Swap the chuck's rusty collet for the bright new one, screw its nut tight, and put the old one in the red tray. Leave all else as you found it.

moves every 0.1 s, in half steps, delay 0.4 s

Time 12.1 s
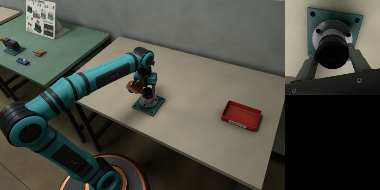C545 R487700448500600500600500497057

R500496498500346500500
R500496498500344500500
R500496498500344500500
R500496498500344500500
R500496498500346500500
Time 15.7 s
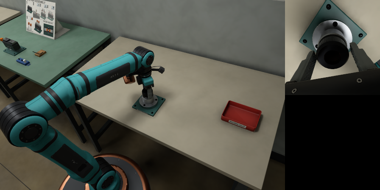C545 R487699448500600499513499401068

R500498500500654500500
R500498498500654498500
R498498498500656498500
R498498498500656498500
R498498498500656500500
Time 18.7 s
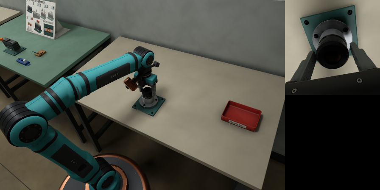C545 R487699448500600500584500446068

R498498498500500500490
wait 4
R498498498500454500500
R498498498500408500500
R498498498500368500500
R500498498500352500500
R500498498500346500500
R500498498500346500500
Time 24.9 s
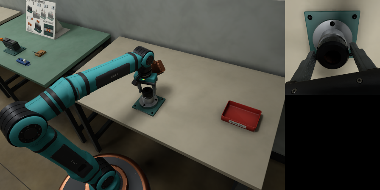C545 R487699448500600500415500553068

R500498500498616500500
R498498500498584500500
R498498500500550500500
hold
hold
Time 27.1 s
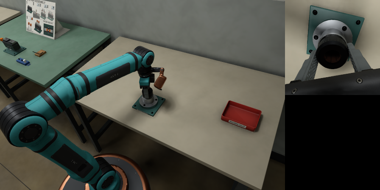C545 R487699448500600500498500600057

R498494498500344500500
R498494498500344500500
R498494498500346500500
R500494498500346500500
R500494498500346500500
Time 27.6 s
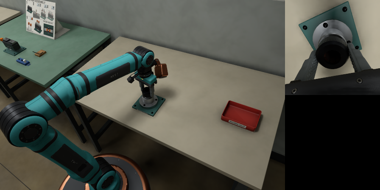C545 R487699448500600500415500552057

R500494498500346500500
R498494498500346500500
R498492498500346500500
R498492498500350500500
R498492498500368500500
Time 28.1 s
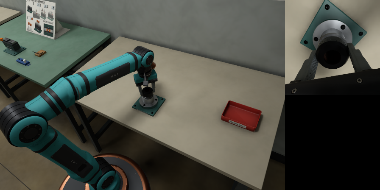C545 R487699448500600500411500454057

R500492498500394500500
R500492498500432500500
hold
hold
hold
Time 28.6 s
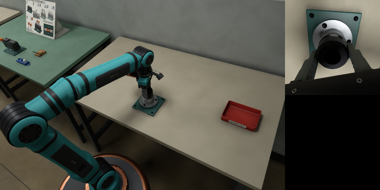C545 R487699448500600500487500401057

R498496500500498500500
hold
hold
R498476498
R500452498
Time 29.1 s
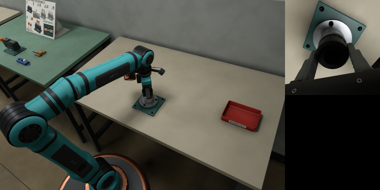C545 R487698448500600500509500400057

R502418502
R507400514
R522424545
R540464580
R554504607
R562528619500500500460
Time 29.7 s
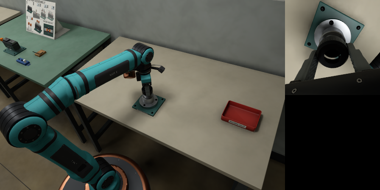C545 R487691448500600500510500400058

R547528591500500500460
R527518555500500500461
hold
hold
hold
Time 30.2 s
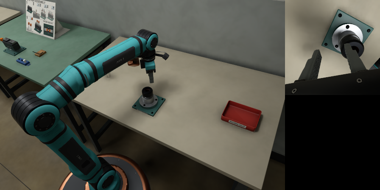C545 R496686465500600500510500400028

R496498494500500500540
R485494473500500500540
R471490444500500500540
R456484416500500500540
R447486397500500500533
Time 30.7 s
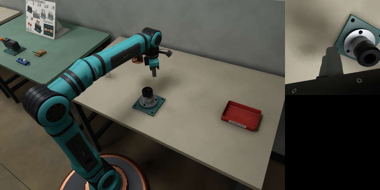C545 R498688469500600500510500400000

R447500399
R454522413
R469542442
R484556467
R493558488
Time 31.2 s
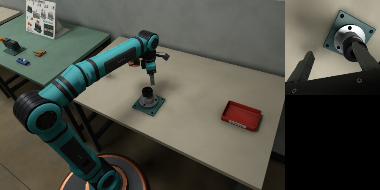C545 R492686457500600500510500400079

R496552494
R498534498
R498520498
hold
hold
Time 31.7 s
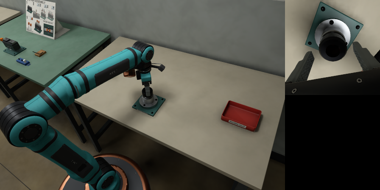C545 R487695448500600499510499400079

hold
R498498498500500500460
R498498498500500500460
R498498498500500500460
R498498498500500500490
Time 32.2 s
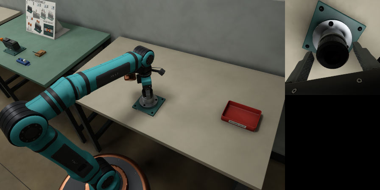C545 R487699448500600499510499400079

R498498498500500500490
R498494498500500500490
R498492498
hold
hold
R498490498
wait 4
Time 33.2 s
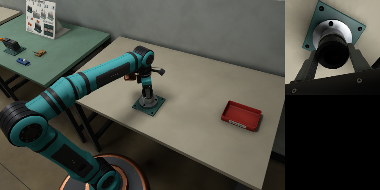C545 R487699448500600499510499400057

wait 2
R498476498
R500452500
R502418504
R507400514
R524424545
R540462580
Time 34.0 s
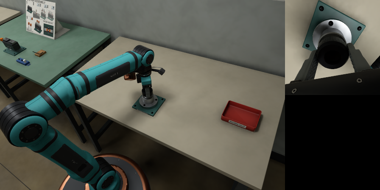C545 R487697448500600499510499400057

R554504607
R562528619
R560548617
R554566607
R544592584
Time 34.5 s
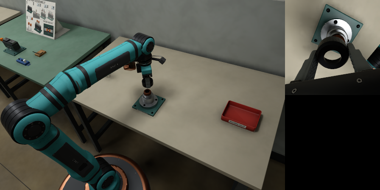C545 R491684455500600499510499400057

R531610562
R516616535
R507610514
R502594502
R500576498
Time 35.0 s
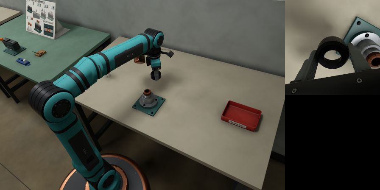C545 R502696476499600499509499400057

R498556498
R498540498
R498522498
hold
hold
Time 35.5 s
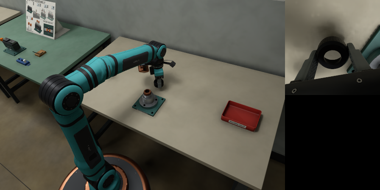C545 R504715479500600499510499400057

hold
R498500498500500500515
hold
hold
R500498500
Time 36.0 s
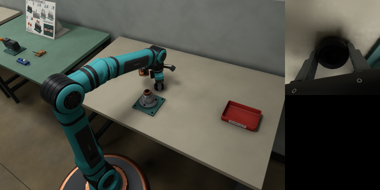C545 R504719479500600499510499400057

R500492500
R500466500
R498434498
R498400498
R496378494
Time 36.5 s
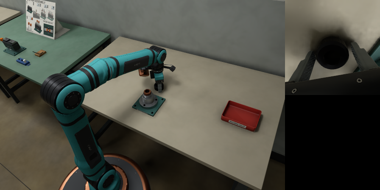C545 R504720479500600499510499400072

R489370481
R480374461500500500494
R465396434
R451420407500500500489
R442448391
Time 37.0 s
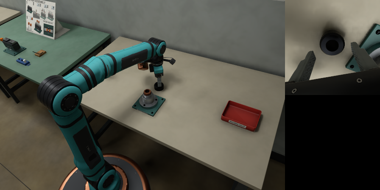C545 R503703479500600499510499400072

R438468381
R440488385
R445504395
R458528424
R474546453
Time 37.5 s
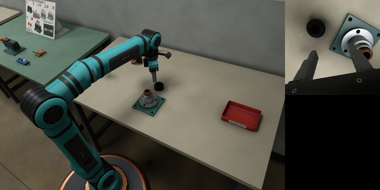C545 R495688462500600500510500400061

R487556477
R495552490
R496536496
R498520498
R498508498
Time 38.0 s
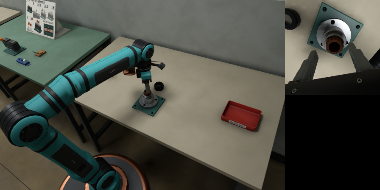C545 R487693448500600500510500400061

hold
hold
R498498498500500500460
R500498500500500500460
R500498500500500500460
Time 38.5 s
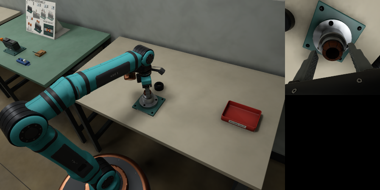C545 R487698448500600499510499400061

R500498500500500500490
R498498498500500498490
R498498498502500498490
hold
R498498498500500500500
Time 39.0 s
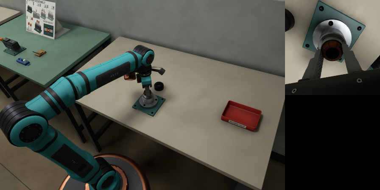C545 R487698448499600499510499400039

hold
hold
hold
hold
hold
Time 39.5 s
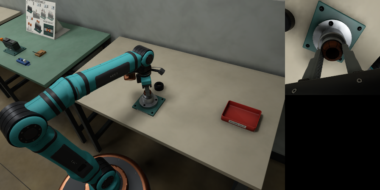C545 R487698448500600499510499400039

R500472500
R500442500
R500402500
R506378496500502500500
R539392486500504500500
R577424474500506500500
R614466462500506500500
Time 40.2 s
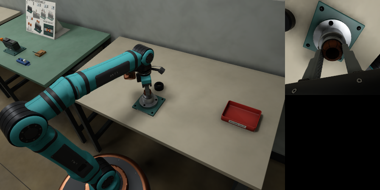C545 R487694448500600499510499400039

R635494455500506500500
R643510451500506500500
R645518452500508498500
R647520452500508498500
R647520452498508498500
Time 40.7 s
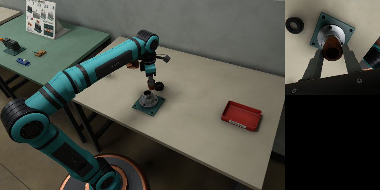C545 R499678445499600500507500400039

R647520450498508498500
R647520450498508498500
R649520450
R649522452500506498500
R647522452500508498500
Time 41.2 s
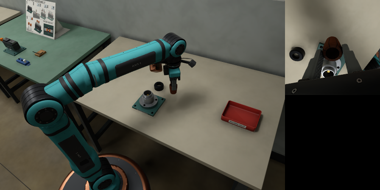C545 R526681436499600500502500400039

R647520452500508498500
R647520452498508498500
R647520452498508498500
R647520452
R643520453500506500500
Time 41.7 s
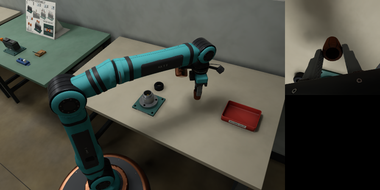C545 R555686427499600500498500400039

R635518455500506500500
R624518460500506498500
R606514466500506498500
R588510471
R557506481
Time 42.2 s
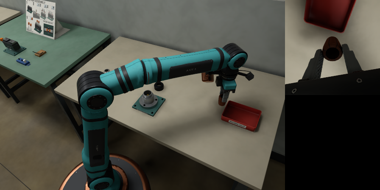C545 R583690417499600500493500400039

R531502490
R510498495
hold
hold
hold
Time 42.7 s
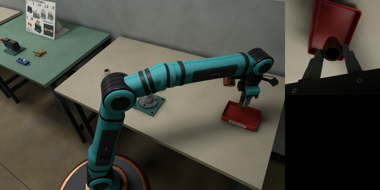C545 R601693412499600500490500400039

hold
hold
R496494502
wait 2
R496518502
R498544500
R498564500
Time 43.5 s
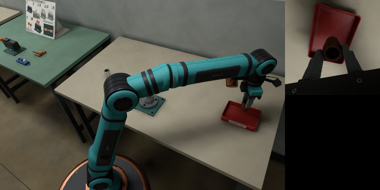C545 R602693411500600500490500401039

R498568500
R496558500
R496546500
R496534500
R498526500
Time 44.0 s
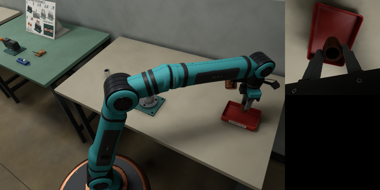C545 R602700411500600500490500401039

hold
hold
hold
hold
R496498500500502500522
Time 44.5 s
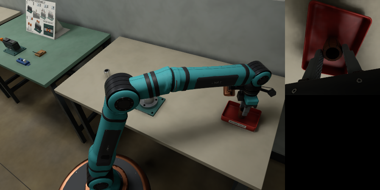C545 R602709411500600500490500401039

hold
hold
hold
R498492500
R498462500500498500500
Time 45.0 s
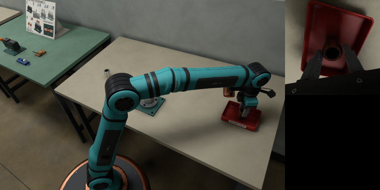C545 R602709411500600500489500401061

R498424500
R490386503500490500500
R477370511500484500500
R444390531500478500500
R411422551500474500500
R382458566500474500500
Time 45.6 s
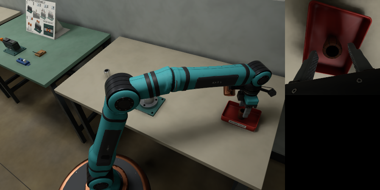C545 R602704412500600500490500401061

R368478575500474500500
R364490577500474500500
R362496579500474500500
R360498579500472500500
R360498579500472500500
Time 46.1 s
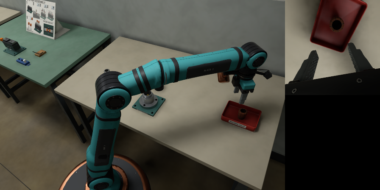C545 R589687419500600500505500400061

R360496577500474500500
R360496577502474502500
R362498579502474502500
R362498579502474502500
R362498579500474500500
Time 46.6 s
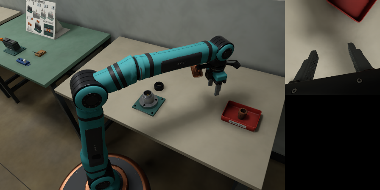C545 R563687434500600499522499403061

R360498579500474500500
R360496579500472500500
R360496579502472502500
R362498579502472502500
R362498579502474502500
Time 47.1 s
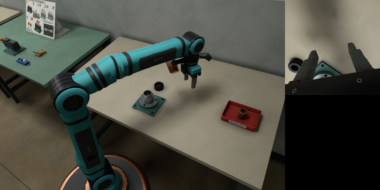C545 R537687450500600499538499408061

R362498579502474502500
R362498579502474502500
R362498579500474502500
R362500579500472502500
R362504579500472502500
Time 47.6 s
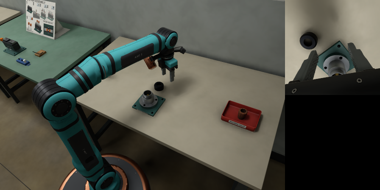C545 R511687465501600499554499416061

R362510579502474502500
R362518579502474502500
R364522579502474502500
R364526577502474502500
R364528577502472502500
